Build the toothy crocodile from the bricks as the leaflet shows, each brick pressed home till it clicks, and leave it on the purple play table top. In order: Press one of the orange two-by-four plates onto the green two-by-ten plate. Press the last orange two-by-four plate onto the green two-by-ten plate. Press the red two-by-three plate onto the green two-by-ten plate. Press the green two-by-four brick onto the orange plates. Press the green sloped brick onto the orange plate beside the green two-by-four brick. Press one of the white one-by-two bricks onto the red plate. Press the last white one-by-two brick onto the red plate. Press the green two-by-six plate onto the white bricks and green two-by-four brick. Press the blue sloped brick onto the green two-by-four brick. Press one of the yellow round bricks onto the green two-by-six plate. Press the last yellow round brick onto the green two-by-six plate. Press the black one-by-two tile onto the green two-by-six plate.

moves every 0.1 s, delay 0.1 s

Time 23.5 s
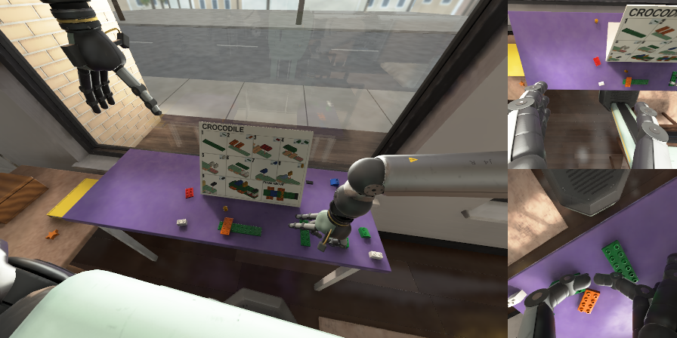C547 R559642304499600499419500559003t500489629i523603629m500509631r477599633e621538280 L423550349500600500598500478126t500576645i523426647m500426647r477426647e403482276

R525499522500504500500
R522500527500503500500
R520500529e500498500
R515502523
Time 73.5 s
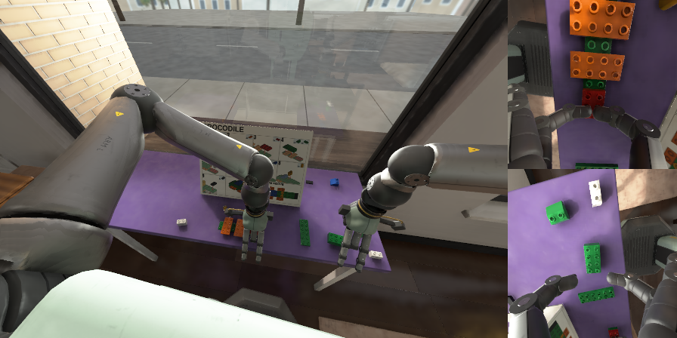C547 R573634304500600500471500404038t500471629i523603629m500527631r477603629e627528268 L501649313500600500515500599000t500510627i523400632m500492628r477401632e439545333

L499493499m500494504e501492499
L499494498t500501500
Lt500498498m500501498
Lm500503497
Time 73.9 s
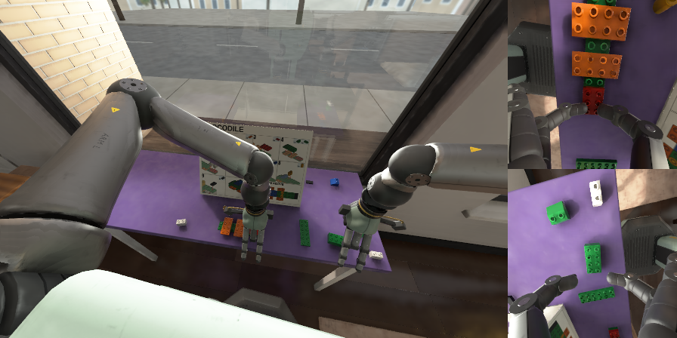C547 R573633304500600500471500404038t500471629i523603629m500527631r477603629e627528268 L501646313500600500515500599013t500516631i523400632m500485634r477401632e439542333

Lt500498498
L499499500t500501499m500500499
L496493500t500504499m500496499
L492487501t500508500m500492500
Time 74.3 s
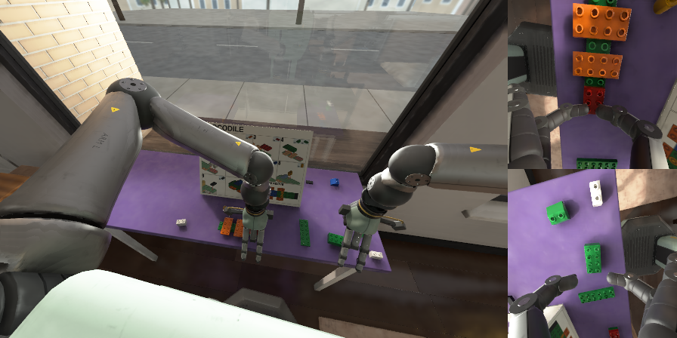C547 R573633304500600500471500404038t500471629i523603629m500527631r477603629e627528267 L501646313500600500515500599009t500514629i523400632m500487631r477401632e438541332

L483484504t500511500m500489500
R499498499 L472483508t500512500m500488500
R499494499 L459482511t500512501m500489500
R499491499 L451482513t500508501
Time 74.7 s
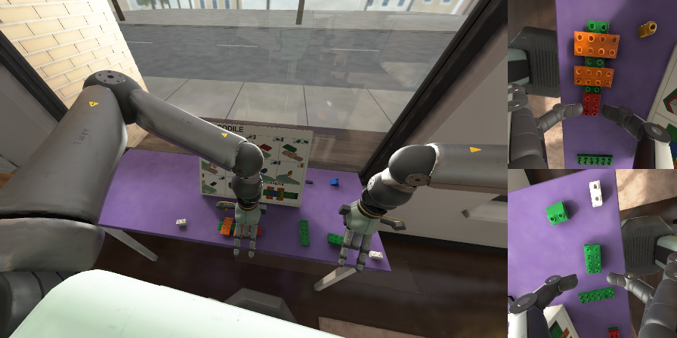C547 R572633304500600500471500404038t500471629i523603629m500527631r477603629e627527267 L492639315500600500515500599031t500525629i523400632m500476631r477401632e423537329

R498496499 L445481514500500501500
R498505499 L442481515e440490472
R499516499 L443482515t500501499e442492467
R499524499 L442482516e446490462
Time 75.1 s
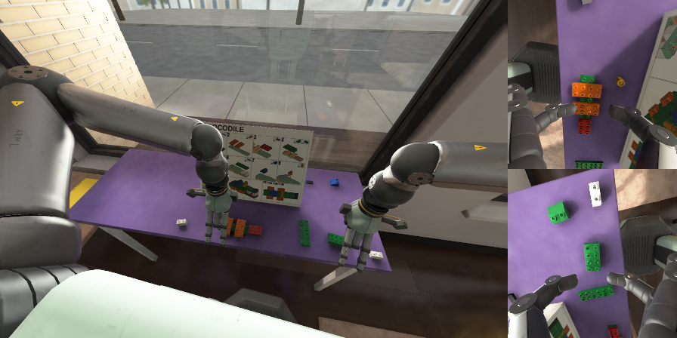C547 R572633304500600500471500404038t500471629i523603629m500527631r477603629e627529268 L468631322500600500515500599043t500531630i523400632m500470631r477401632e397533317

R499523499e500519509 L443482515e452493460
R500519499e502522506 L445482514e458502461
R500511498e502515503 L450484513e466508466
L456486511e475508472
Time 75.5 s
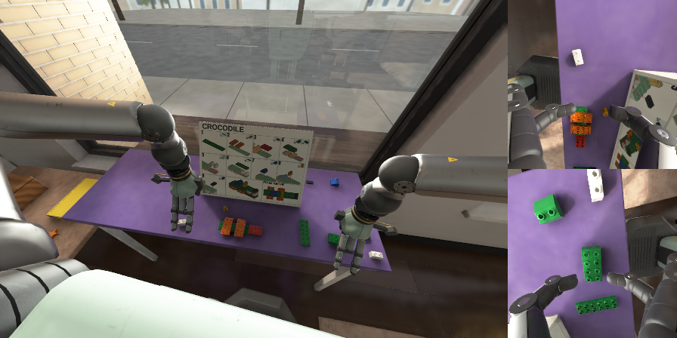C547 R572642304500600500471500404038t500471629i523603629m500527631r477603629e628535270 L446624328501600500515500599043t500531629i523400632m500470631r477401632e381532303

L466490509
R501499499500501500500 L477492506
L488495503
hold
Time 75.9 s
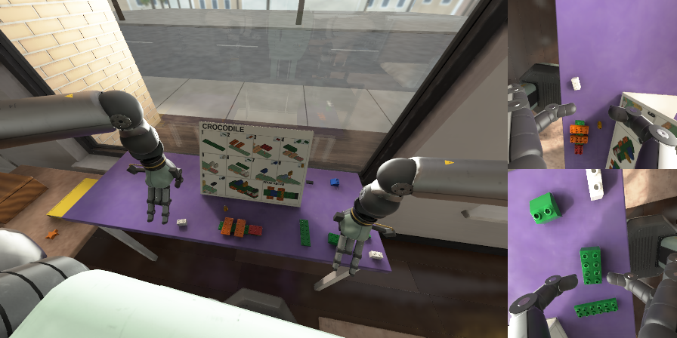C547 R572643304500600500470500405038t500471629i523603629m500527631r477603629e628536271 L430620332501600500515500599043t500531629i523400632m500470631r477401632e371536292

hold
hold
R500500499
hold
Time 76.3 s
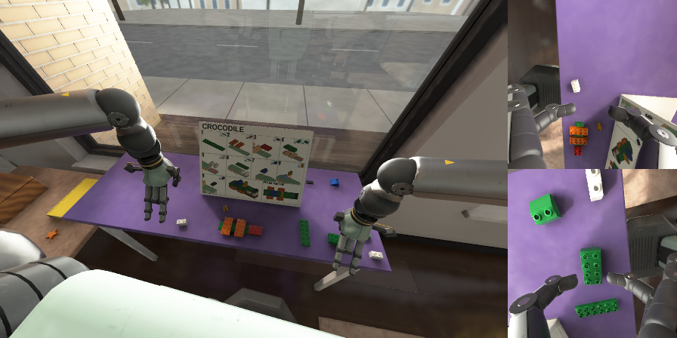C547 R572643304500600500470500405038t500471629i523603629m500527631r477603629e628536270 L430619332500600500515500599043t500531629i523400632m500470631r477401632e371536293

hold
R500500500
L501499499
R500500499
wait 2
R500508498
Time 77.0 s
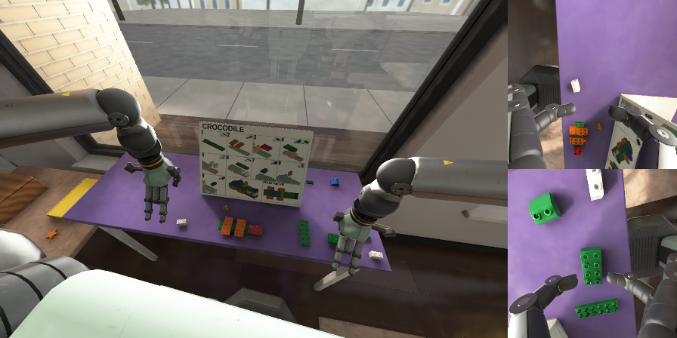C547 R572643304500600500470500405038t500471629i523603629m500527631r477603629e628536271 L430619332500600500515500599043t500531629i523400632m500470631r477401632e372536293

R500516497
R500518498
R500514499t500502500m500498500
R500508499t500505500m500495500
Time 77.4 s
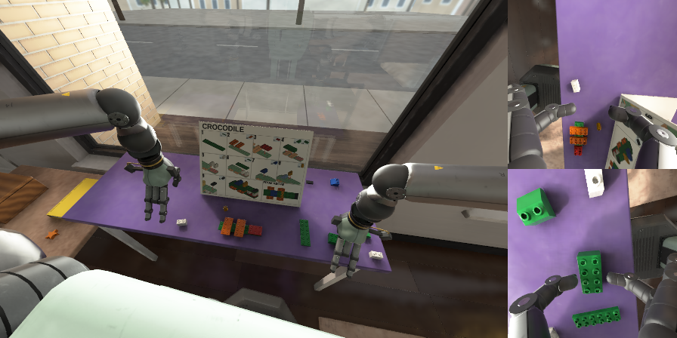C547 R572650303500600500470499405038t500471629i523603629m500527631r477603629e627541272 L430619332500600500515500599043t500531629i523400632m500470631r477401632e372536293

Rm500495500
Rt500504500m500495500
Rt500503500m500495500
Rt500498500m500499499
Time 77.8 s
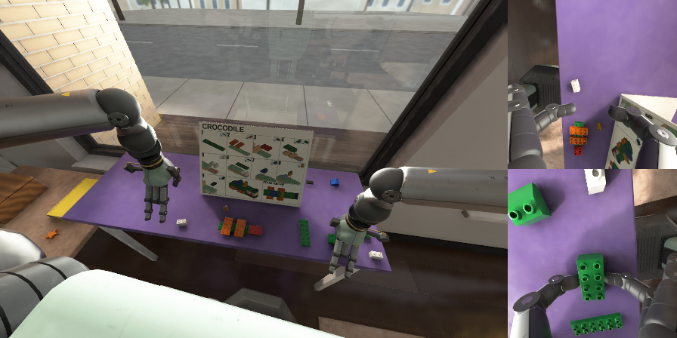C547 R572651303500600500470500405029t500475629i523603629m500522631r477603629e628541273 L430619332500600500515500599043t500531629i523400632m500470631r477401632e372536293

Rt500500499i500498502m500496498r500498502
Rt500502498i500494505m500493496r500494505
Rt500504498m500492497
R500497499i500494505m500494498r500494505
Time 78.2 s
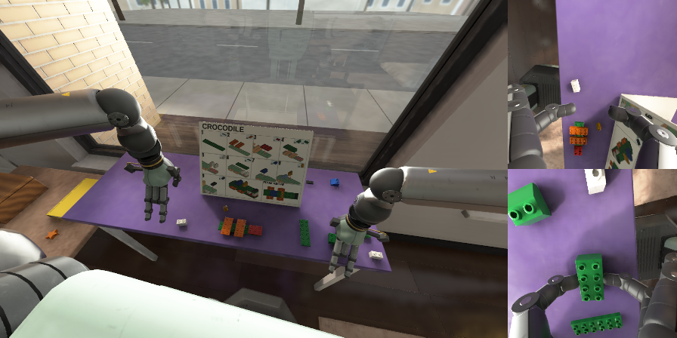C547 R572651303500600500470500405028t500475628i523600632m500520630r477600632e628541273 L430619332500600500515500599043t500531629i523400632m500470631r477401632e372536293

R500494499t500506498i500494505m500493498r500494505
R500491499i500494505r500494505
R501489499i500493505r500493505
R501488499m500492497
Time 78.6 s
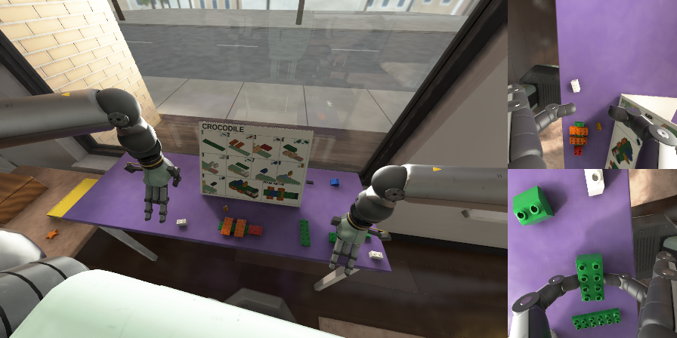C547 R572648303500600500470500405027t500476628i523592638m500520630r477592638e628539272 L430619332500600500515500599043t500531629i523400632m500470631r477401632e372536293

R500488499
R500492499i500496502r500497502
hold
Ri500496503r500497502
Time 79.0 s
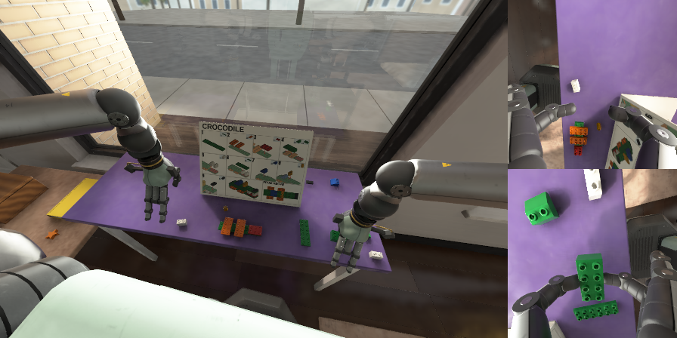C547 R572644303500600500470500405027t500476628i523587641m500520630r477588640e628538271 L430619332500600500515500599043t500531629i523400632m500470631r477401632e372536293

Ri500495503r500499501
R499499500i500496502
R492497500i500501499r500501499
R484496501i500500499r500502499
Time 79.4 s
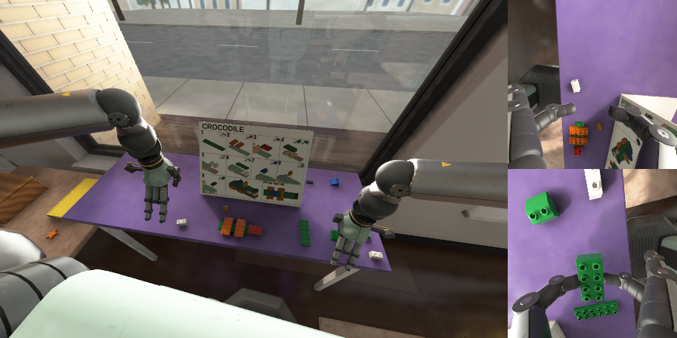C547 R571644304500600500470500405027t500476628i523583643m500520630r477587641e627538272 L430619332500600500515500599043t500531629i523400632m500470631r477401632e371536293

R473496503500499499500i500499500e478494525
R462497505e469494533
R451497506500498500500i500495502e462497537
R444498507500497500500e455500539
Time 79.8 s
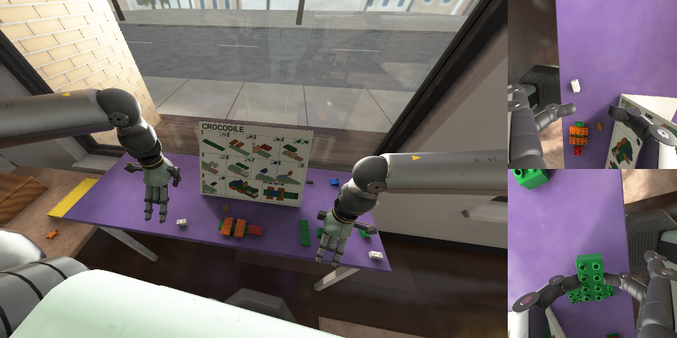C547 R558643305501600500471500404027t500476628i523582643m500520630r477587641e620536281 L430619332500600500515500599043t500531629i523400632m500470631r477401632e372536293

R440498507501496500500e449501538
R439498507501496500500e448502533
R438498507500496501500e444504529
R439499508500496501500e444504524
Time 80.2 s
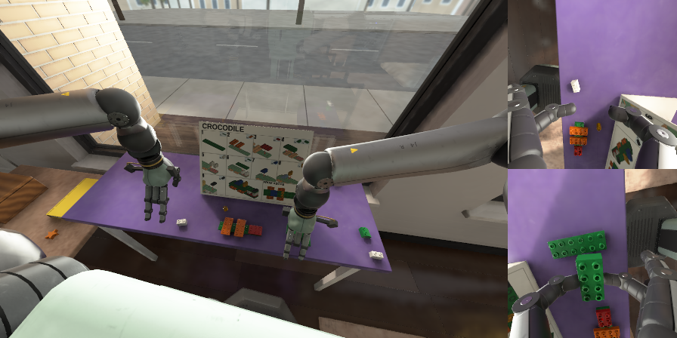C547 R528642309501600500477500403027t500476628i523578645m500520630r477587641e592536299 L430619332500600500515500599043t500531629i523400632m500470631r477401632e372536292

R438499508500496500500
R439499507500496500500
R442499506501496501500
R446500507501497501500
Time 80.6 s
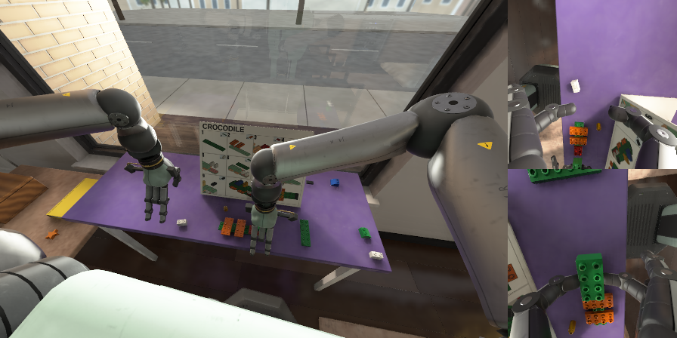C547 R502642313501600500483500401027t500476628i523578645m500520630r477587641e567538306 L431620332500600500515500599043t500531629i523400632m500470631r477401632e372536293

R455501505
R465502504
R478505502
R488507501501499500500
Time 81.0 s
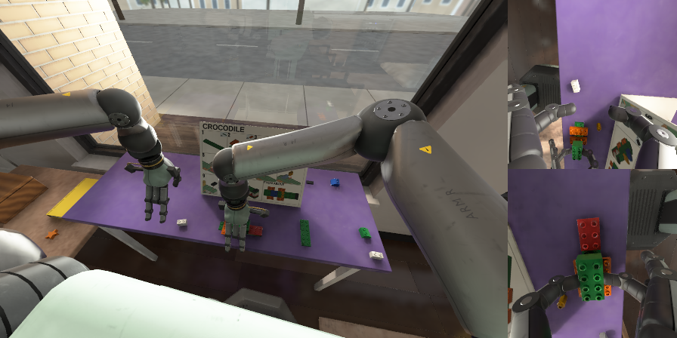C547 R486644315501600500484500401027t500476628i523578645m500520630r477587641e552541307 L431620332500600500515500599043t500531629i523400632m500470631r477401632e372536293

R496505500
hold
hold
hold
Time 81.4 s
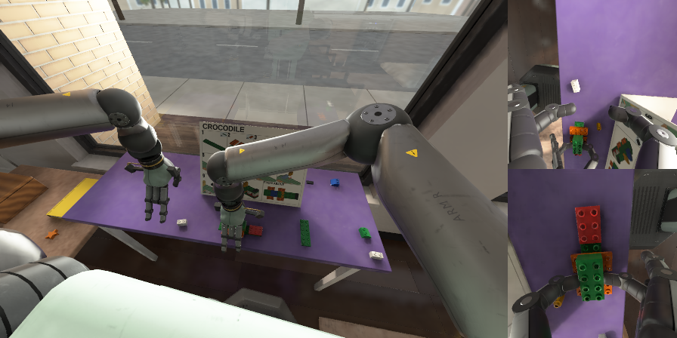C547 R484645315501600500485501401027t500476628i523578645m500520630r477587641e550542307 L431620332500600500515500599043t500531629i523400632m500470631r477401632e372536293

hold
hold
hold
R501498499
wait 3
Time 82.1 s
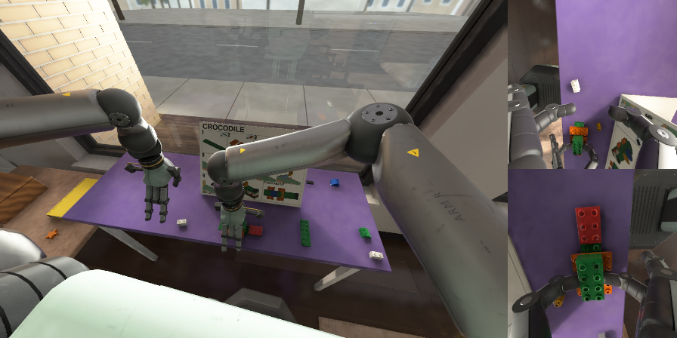C547 R484645315501600500485501401027t500476628i523578645m500520630r477587641e550542307 L431620332500600500515500599043t500531629i523400632m500470631r477401632e372536293

R498502499500501500500
R496504498e493500499
R497504498500501500500e496501500
R500502499e498502500
R501502499
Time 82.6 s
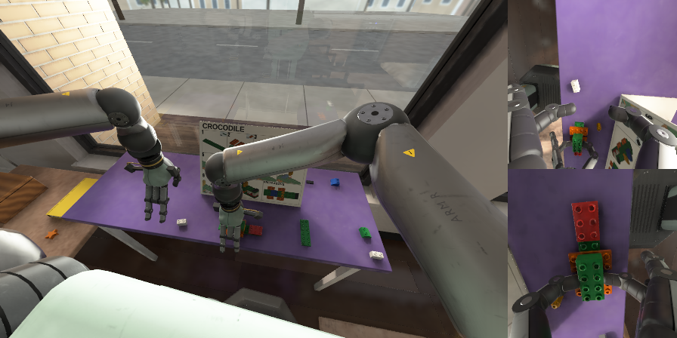C547 R483647315501600500484500401027t500476628i523578645m500520630r477587641e548543307 L431620332500600500515500599043t500531629i523400632m500470631r477401632e372536293

R501503499
hold
hold
R501503499t500506498i500501500m500489496r500502498
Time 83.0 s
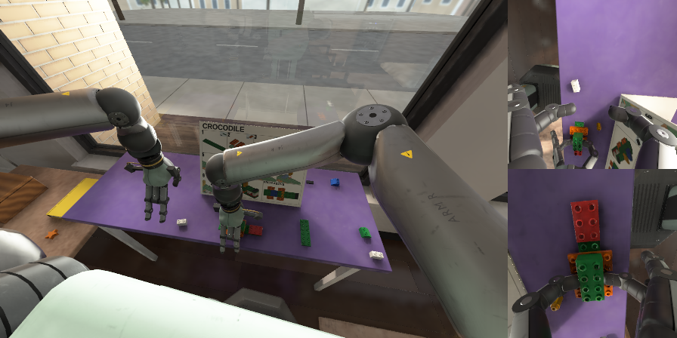C547 R483647315501600500484500401026t500476628i523578645m500520630r477587641e548543307 L431619332500600500515500599043t500531629i523400632m500470631r477401632e372536293

R501505499t500511495i500503499m500482491r500503498
R501507499t500515493i500502499m500477487
R501509499i500499500r500503498
R501510499m500476487
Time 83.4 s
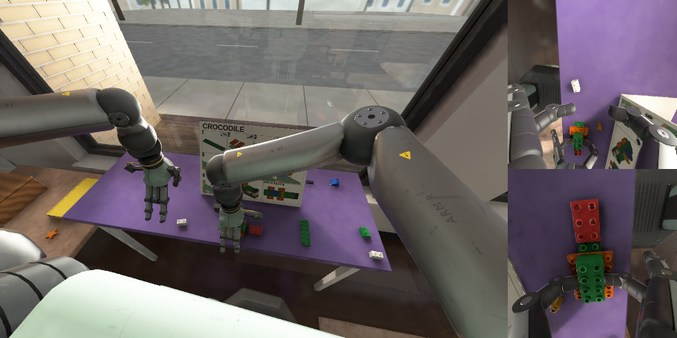C547 R483649315501600500484501401026t500477627i523580644m500520629r477589640e548544307 L431619332500600500515500599043t500531629i523400632m500470631r477401632e372536293

R501510499m500476488
R501510498i500499501m500476488r500501500
R501508498t500513496i500496502m500478490r500499500
R501502499t500509498i500493503m500483494r500497502
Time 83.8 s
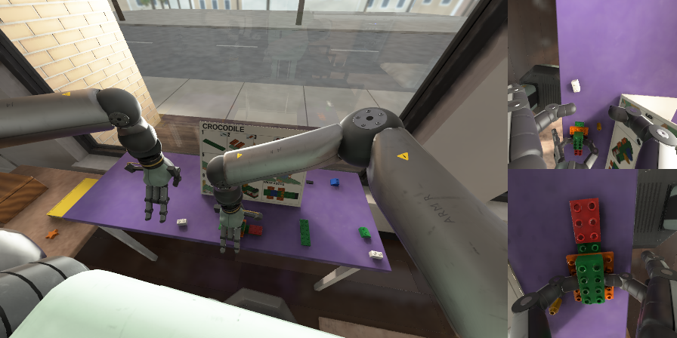C547 R483649316501600501484501401026t500476627i523578645m500520628r477588641e548544307 L431619333500600500515500599043t500531629i523400632m500470631r477401632e372536293

R501497499t500506499i500495502m500489497r500498501
R501496499t500502499i500501500m500496499r500501500
Rt500500499i500505498m500500499
Rt500499499
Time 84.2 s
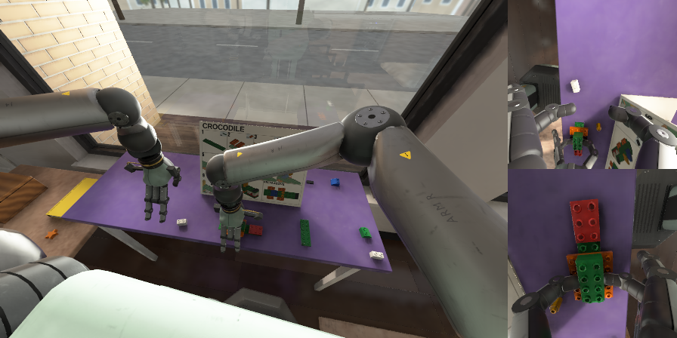C547 R483648315501600500484500401028t500476628i523576646m500521630r477585643e548543307 L431619332500600500515500599043t500531629i523400632m500470631r477401632e372536293

Rt500499499m500500499
Rt500499499m500500499
hold
hold
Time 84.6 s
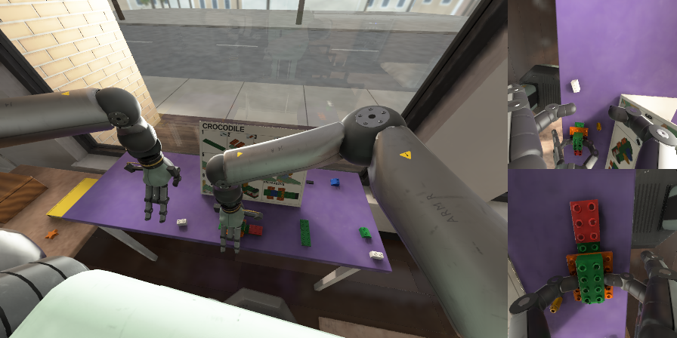C547 R483648315501600500484500401030t500474627i523578645m500522629r477586642e548543307 L431619332500600500515500599043t500531629i523400632m500470631r477401632e372536293

R500498499
R500493499
R501489499t500499500
R501492499
hold
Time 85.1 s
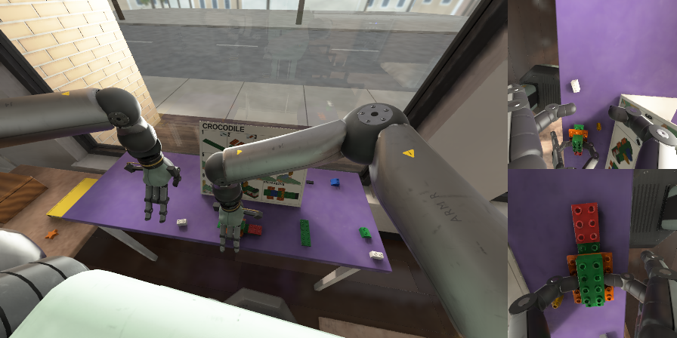C547 R483645315501600500484500401030t500474626i523578645m500522629r477586642e549542307 L431619332500600500515500599043t500531629i523400632m500470631r477401632e372536293

hold
Rt500501501i500511494m500502501r500505497
Rt500500502i500514492r500511492
Ri500514492m500503502r500509493
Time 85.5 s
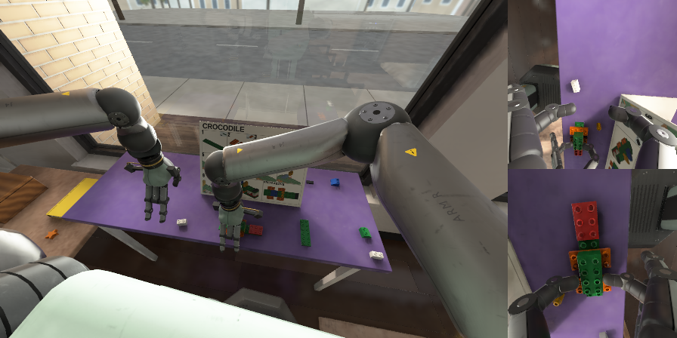C547 R483645315501600500484500401031t500474627i523583643m500522629r477588641e549542307 L431619332500600500515500599043t500531629i523400632m500470631r477401632e372536293

R502497499t500498501i500513491m500504501
R505492498t500498501i500511492r500508493
R512489498i500509493r500508494
R523490497500502500500
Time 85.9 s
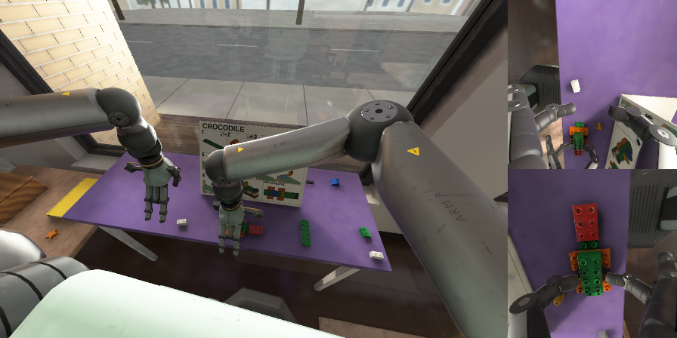C547 R484643315501600500484500401036t500472628i523599632m500526630r477597633e552540307 L431619332500600500515500599043t500531629i523400632m500470631r477401632e372536293

R534494495500508500500r500503497 L501499499
R543496494500517500500r500501499
R547498494500524500500e543498497
R543499495501529500500e536489494
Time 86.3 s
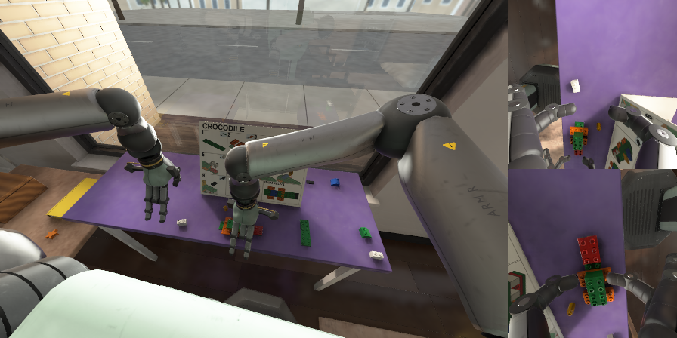C547 R500640313501600500466501406038t500471629i523602630m500527630r477602629e569538306 L431619332500600500515500599043t500531629i523400632m500470631r477401632e372536293

R536500495501531500500e529492494
R533500495500533499500e529500495
R534501495500533499500e530505494
R533500496500533499500e531503492
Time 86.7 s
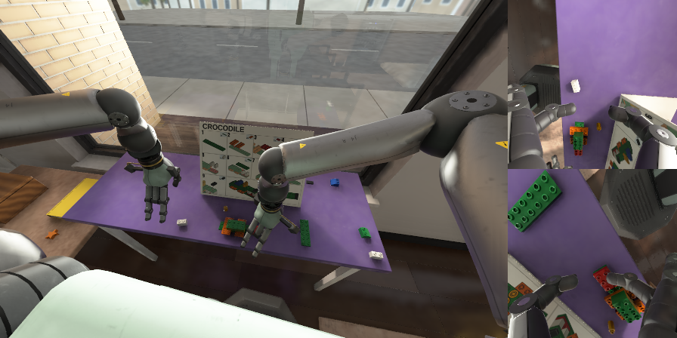C547 R516641312502600501427502432038t500471629i523602630m500527630r477603629e582538304 L431620332500600500515500599043t500531629i523400632m500470631r477401632e372536293

R534500496500533499500
R533500496500532499500e527500490
R532500496500532499500e523491489
R533500496500533499500e525491487
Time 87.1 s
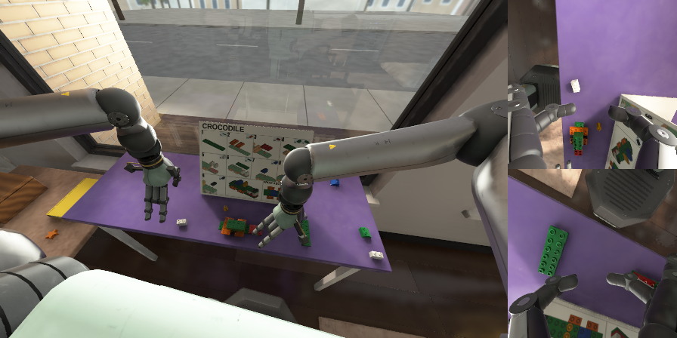C547 R530641310503600500403503475038t500471629i523602630m500527630r477603629e594536299 L430619332500600500515500599043t500531629i523400632m500470631r477401632e372536293

R532500496500532499500
R532500497500531499500
R533500497500532499500
R533500497500532499500
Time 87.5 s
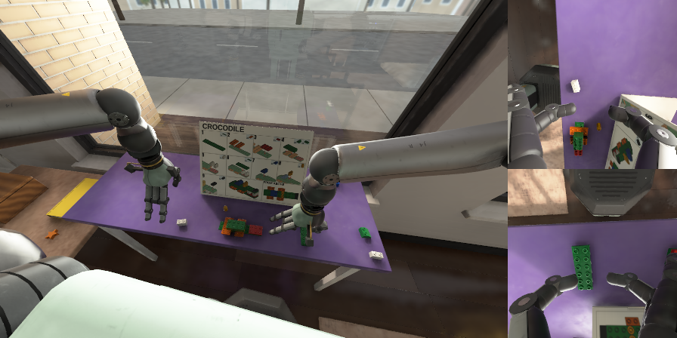C547 R544642309503600498403504523038t500471629i523602630m500527630r477603629e606537292 L430619332500600500515500599043t500531629i523400632m500470631r477401632e372536293

R533500498500532499500
R533500498500532499500e524502481
R533500499500532499500e523501480
R533500499499532499500e523502479
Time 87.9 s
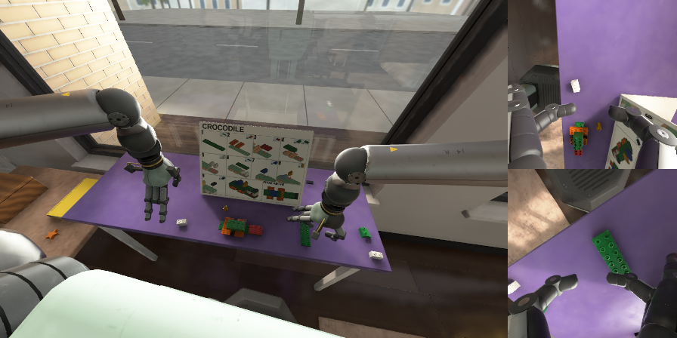C547 R558642309503600496426505567038t500471629i523602630m500527630r477603629e618539283 L430620332500600500515500599043t500531629i523400632m500470631r477401632e372536293

R534500500499532499500
R533500501500532499500
R535500501500533499500
R540500502499531500500
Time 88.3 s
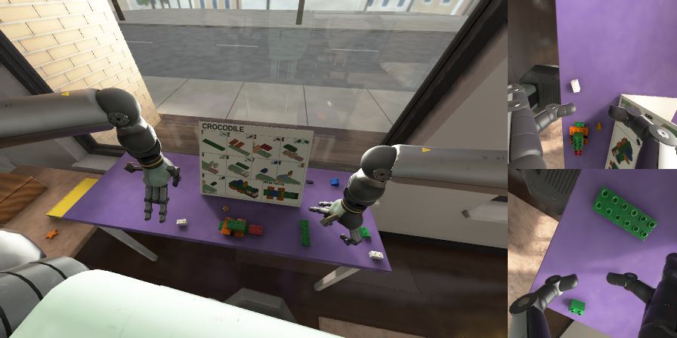C547 R573642309501600494466506594038t500471629i523602630m500527630r477603629e627541273 L430619332500600500515500599043t500531629i523400632m500470631r477401632e372536293

R544500502499528500500
R543501502500519499500e515501477
R538502502500511499500e510499483
R528503502
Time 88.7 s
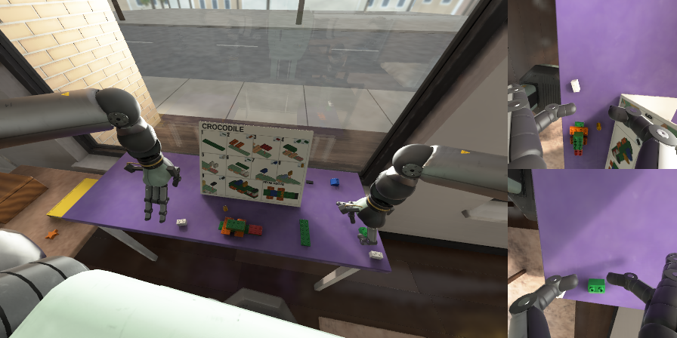C547 R591643311499600493502507600038t500471629i523602630m500527630r477603629e634542262 L430619332500600500515500599043t500531629i523400632m500470631r477401632e371536293

R518503501
R509502500
hold
hold
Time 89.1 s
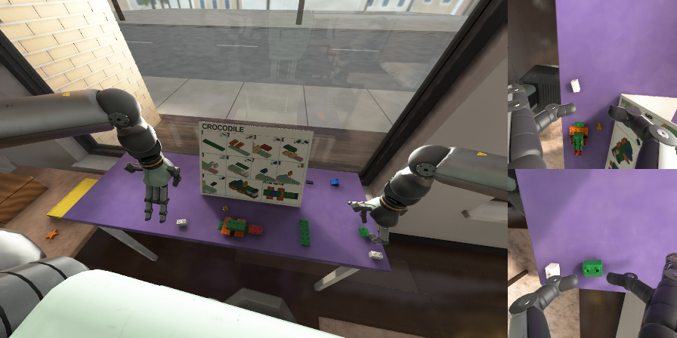C547 R598644311499600493504507600038t500471629i523602630m500527630r477603629e635543260 L430620332500600500515500599043t500531629i523400632m500470631r477401632e371536293

hold
hold
R499499499
R499499500
R499499500
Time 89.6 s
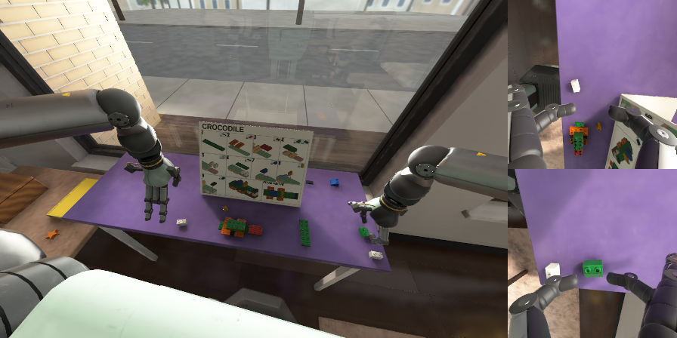C547 R598644311500600493504507600038t500471629i523602630m500527630r477603629e635543261 L430619332500600500515500599043t500531629i523400632m500470631r477401632e371536293

hold
hold
R501505499
R502510499
R502511499
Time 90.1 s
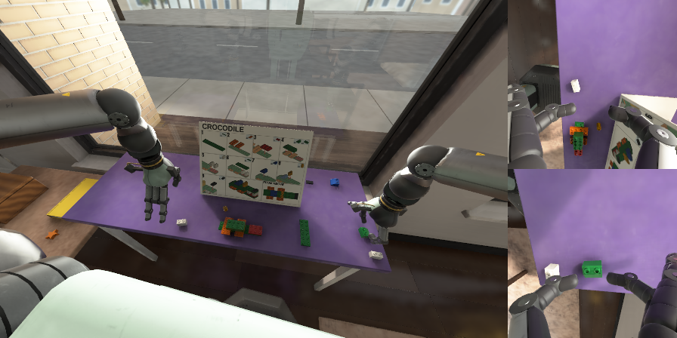C547 R598645311500600493504507600038t500471629i523602630m500527630r477603629e635544261 L430620332500600500515500599043t500531629i523400632m500470631r477401632e372536293

R501510499t500502500m500498500
Rt500506500m500495500
R500501499t500509500m500492500
Rt500511500m500490500
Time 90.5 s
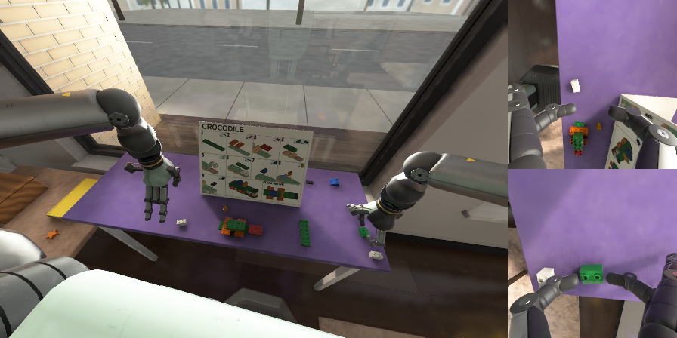C547 R598649311500600493504507600032t500474629i523602630m500524630r477603629e635545261 L430620332500600500515500599043t500531629i523400632m500470631r477401632e371536293

Rt500502500m500499500
Rt500499499i500499501m500497498r500498502
Rt500500497i500495504m500494496r500494505
R500498499t500499498i500494505m500495497
